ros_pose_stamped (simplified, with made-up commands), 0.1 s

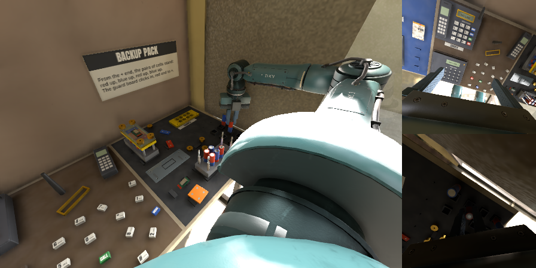R 310 -580 61, 1 0 -100, -77 -64 0, 17. L 467 105 283, 0 0 -100, 0 -100 0, 110. Base. Head -53 39. Camera 81 -68 438, 47 -62 -63, -80 -61 0
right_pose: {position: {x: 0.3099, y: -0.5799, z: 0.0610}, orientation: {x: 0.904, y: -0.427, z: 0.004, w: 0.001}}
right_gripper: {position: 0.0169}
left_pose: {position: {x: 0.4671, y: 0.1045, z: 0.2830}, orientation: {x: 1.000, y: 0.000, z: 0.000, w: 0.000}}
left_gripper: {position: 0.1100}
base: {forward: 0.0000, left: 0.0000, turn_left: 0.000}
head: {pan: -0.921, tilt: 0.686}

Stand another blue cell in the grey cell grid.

right_pose: {position: {x: 0.3099, y: -0.5799, z: 0.0665}, orientation: {x: 0.904, y: -0.427, z: 0.004, w: 0.000}}
right_gripper: {position: 0.0088}
left_pose: {position: {x: 0.4671, y: 0.1046, z: 0.2830}, orientation: {x: 1.000, y: 0.001, z: 0.000, w: 0.000}}
base: {forward: -0.0002, left: 0.0000, turn_left: 0.000}
